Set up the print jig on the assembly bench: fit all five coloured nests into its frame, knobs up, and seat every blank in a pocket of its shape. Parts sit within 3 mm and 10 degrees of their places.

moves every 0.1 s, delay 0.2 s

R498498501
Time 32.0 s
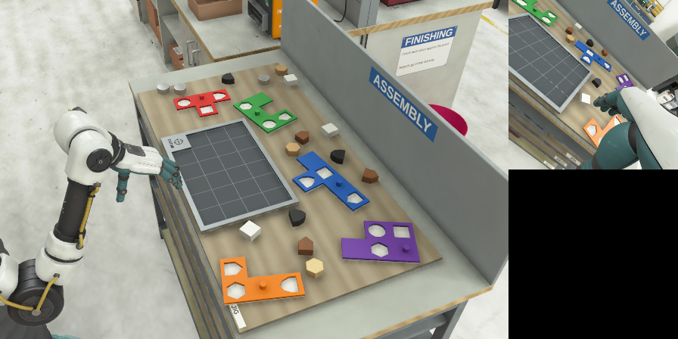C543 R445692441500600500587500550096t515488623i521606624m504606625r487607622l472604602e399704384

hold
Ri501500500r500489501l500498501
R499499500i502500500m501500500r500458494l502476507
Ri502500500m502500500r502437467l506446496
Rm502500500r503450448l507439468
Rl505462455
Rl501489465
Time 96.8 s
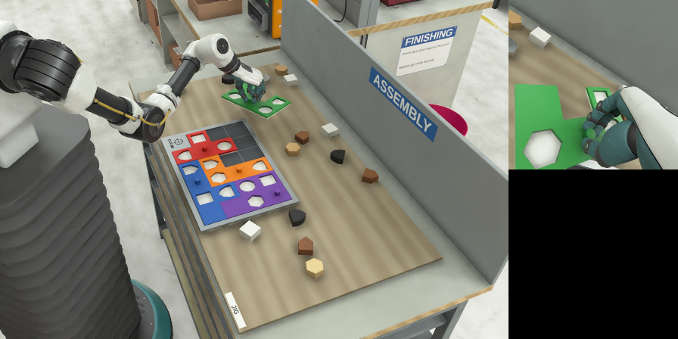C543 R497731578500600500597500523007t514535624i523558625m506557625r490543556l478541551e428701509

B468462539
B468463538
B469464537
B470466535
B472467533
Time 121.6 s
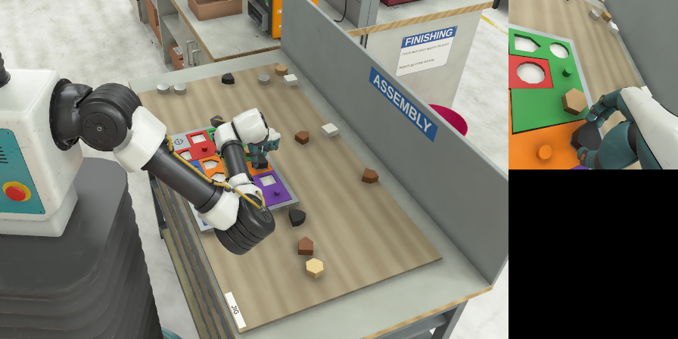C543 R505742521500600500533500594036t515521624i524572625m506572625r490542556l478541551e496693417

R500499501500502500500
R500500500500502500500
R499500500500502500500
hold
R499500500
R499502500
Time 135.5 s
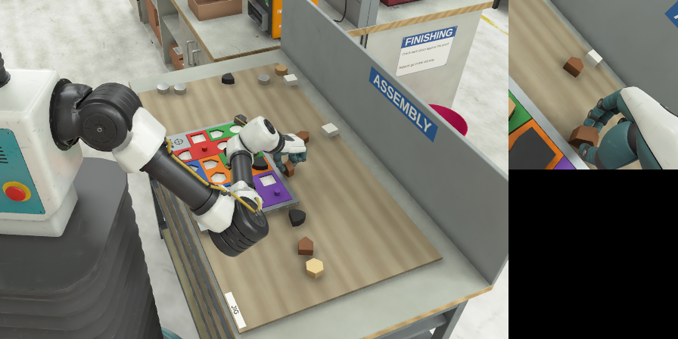C543 R525745518508599507575489565020t515528624i524563625m507562626r490540566l479539560e493697418

Rr500500497l501500497
R499498501499500501500r500500497
R500498501498500502500r500500497l500500498
R501498502496500505500r500500497l500500498
R503498504493500508500
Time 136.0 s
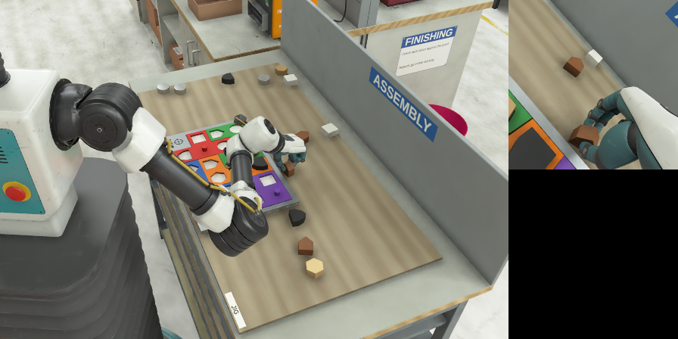C543 R525745518508600506575490565018t515529624i523562625m506561625r490540561l480539555e493697418

R504497505490500511500t500511497r500501498l500501498
R505497506489500513500
R505498505488500513500
R505498506488500513500r499501499l500501499
R505498506488500514500
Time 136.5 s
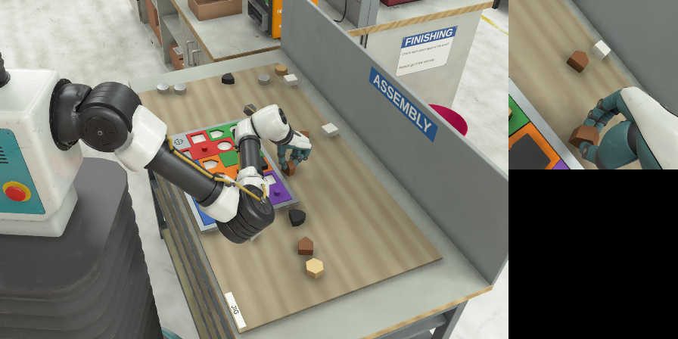C543 R527745519493600494575509565018t515529624i523562625m506561625r491540558l479540552e496694426

R505499505488500514500
R505500505488500513500r500502499l500501499
R505500505488500513500
R505500505488500513500
R504501504489500512500
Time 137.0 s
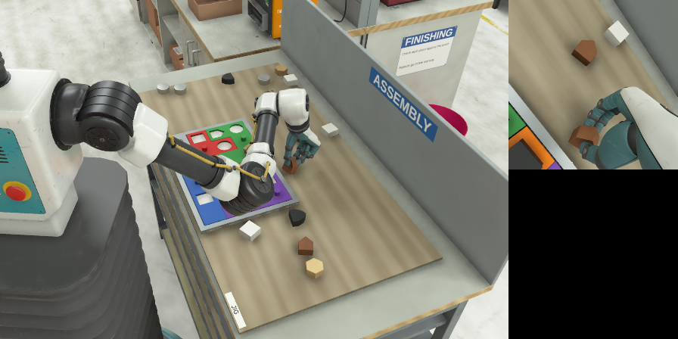C543 R529745521470592474569540560018t515529624i523562625m506561625r490542557l478541551e495693443

R502501503491500510500
R501500502494500506500
R499498500t500505499i500498499m500497499
R498495498500500499500t499500500i500499500m500499500
R498495497502500497500t500498500i500502500m500502500
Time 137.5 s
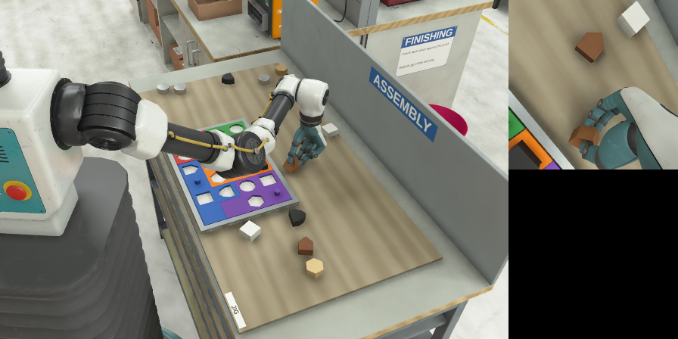C543 R530746523453578459559562551018t515529624i523562625m506561625r490543556l478542551e491688464

R500498498504500496500t500496500i500504500m500504500
R500500499505500495500t500499500i500502500m500502500
R500499500505500495500t500498500i500503500m500503500
R499498500505500495500t500495500i500508500m500509500r500500503l500498504
R500498500505500494500t500496500m500508500r500499504l500499503
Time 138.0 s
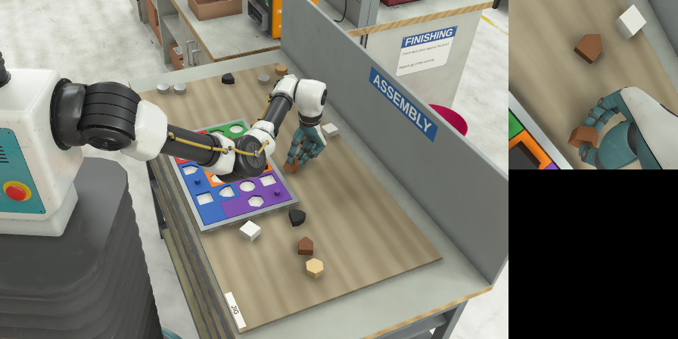C543 R531746523457582462562557554025t515525624i523565625m506564626r490543556l478542551e492690460

R500498499505500494500t500495500i500507500m500508500r500498507l501498505
R499498499505500494500r500499504
R498499499505500494500t500495500i500505500m500505500r500501503l500500502
R498499499506501493500r500500502l500500502
R498498499507500492500
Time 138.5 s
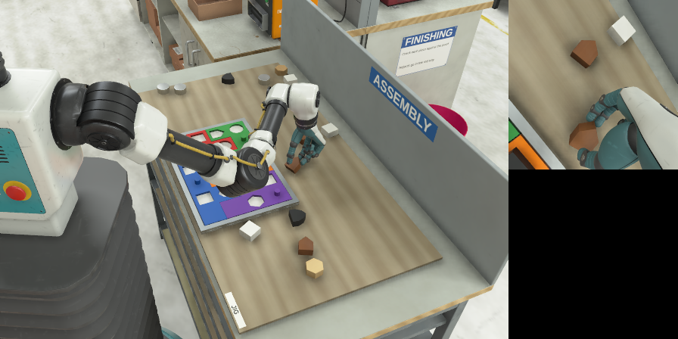C543 R531746523465589469567546558040t514520624i524574625m506575626r490541562l479539556e493692452

R498497499508500491500l500500502
R498496498509500490500r500500502l500500502
R498495498510500489500r500499502
R497493497511500488500
R496491497511500487500
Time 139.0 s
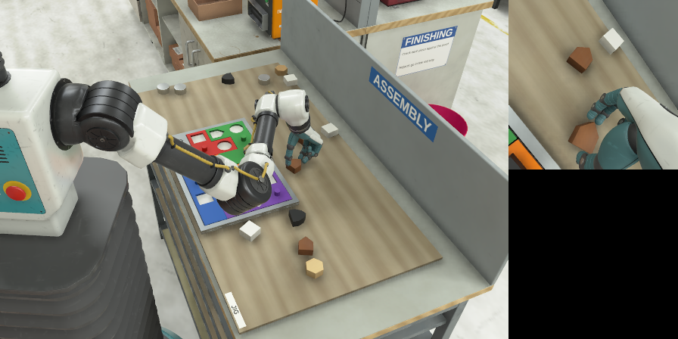C543 R531746523478596481573529562047t514516624i524578625m506578626r490541565l478540559e495694441

R495492497510500489500
R496494498508500491500
R497496499505500494500
hold
hold
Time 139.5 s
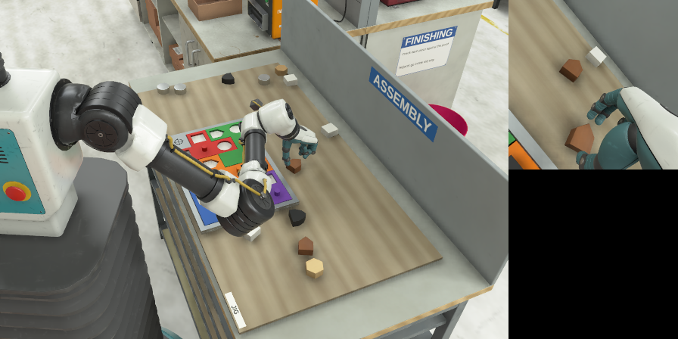C543 R531743523498600498576503565047t514516624i524578625m506578626r490540566l478539559e496695428

hold
R499499500500499500500
R499498500500498500500
R499498500500498500500
hold
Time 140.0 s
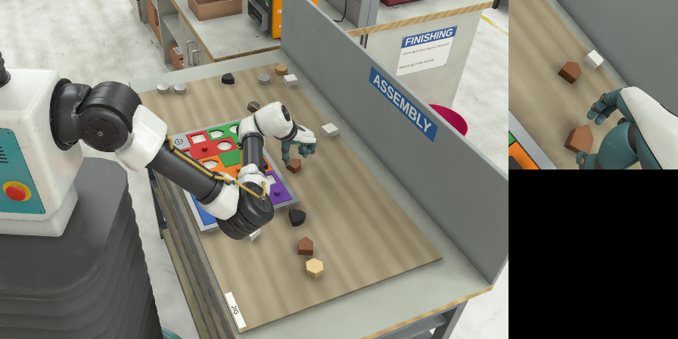C543 R531743523500600500575500566047t514516624i524578625m506578626r490540566l478539559e495695427

R499499501
hold
hold
hold
R499501500500499500500
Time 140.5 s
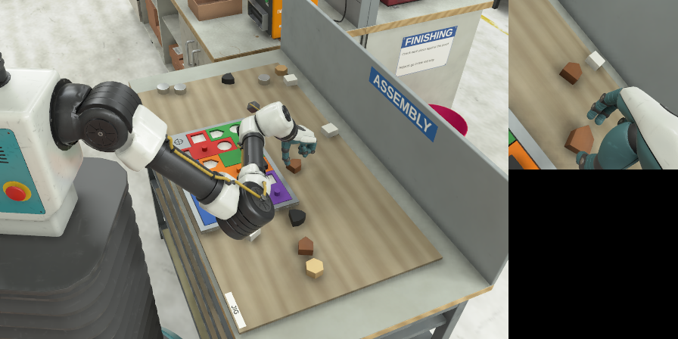C543 R531743523500600499574500567047t514516624i524578625m506578626r490540566l478539559e496695427

R499503500
R499508500500499500500
R498510500t501505500i500495500m500494500
R498509500
R499505500t500505500i500495500m500494500
R499502500t500504500i500495500m500494500
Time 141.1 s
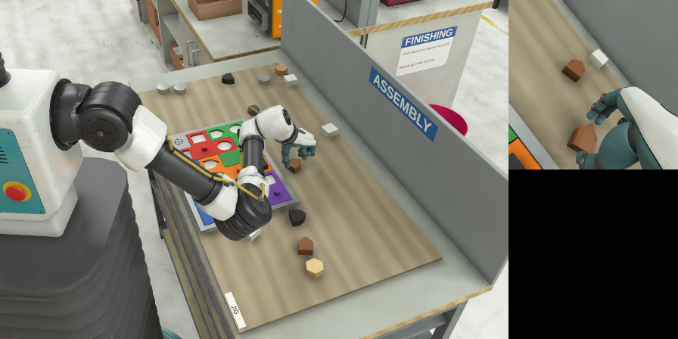C543 R531746523500600500573500568045t515517624i524577625m506577626r490540566l478539559e494696427

Rt500504500i500495500m500494500
Rt500499500i500495500m500499499
Rt500505499i500499499m500497498r500500499
Rt501511498i499498499m500495498r500500497l501500498
hold
